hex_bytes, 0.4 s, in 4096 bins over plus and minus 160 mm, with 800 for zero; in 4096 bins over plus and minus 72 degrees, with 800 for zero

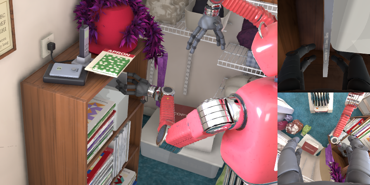R 341 786 1672, 0 100 0, -93 0 -37, 126, tips 18 -74 147, 18 74 147, -18 74 147, -18 -74 147. L -10 1071 1831, -93 -7 36, -37 10 -92, 44, tips 19 30 146, 18 -30 146, -18 -30 147, -18 30 147. Camera 1263, 4 52 85, 100 -7 0

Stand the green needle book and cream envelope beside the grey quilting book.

8008008008008008000008008008008008008008008008008008008007B080C5E7800800800A58800800800800800800800800800800800800
